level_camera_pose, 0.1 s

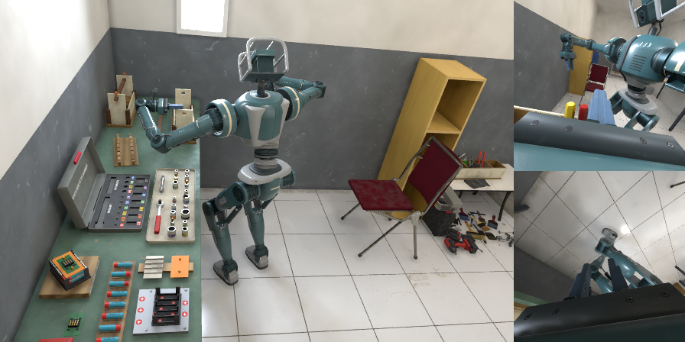R 174 1027 2210, -2 96 -26, 95 -6 -31, 31. L -312 917 1923, 98 0 17, 17 0 -98, 0. Base. Camera 1143, 6 56 83, 99 -11 0
R543757803498596474595494469031 L422729731598500517517500402000 B500500500

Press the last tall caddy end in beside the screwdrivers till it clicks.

hold
